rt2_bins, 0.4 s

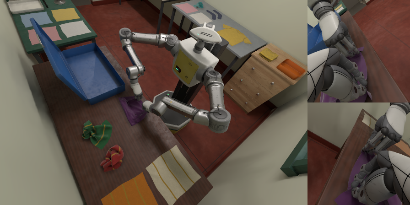R 522 -52 808, 0 2 -100, 18 98 2, 0, tips 18 47 133, 25 60 135, 6 55 133, -12 46 60. L 531 94 823, 0 -1 -100, -6 100 -1, 0, tips 18 -46 134, 26 -59 136, 7 -57 135, -11 -46 60. Base. Camera 905 474 1776, -40 -36 -84, -81 58 14

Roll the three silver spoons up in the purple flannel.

0 130 125 134 128 128 128 255 128 128 128 128 128 128 128 128 128 128 128 128 130 129 129 128 128 128 255 128 128 128 128 128 128 128 128 128 128 128 128 128 128 128
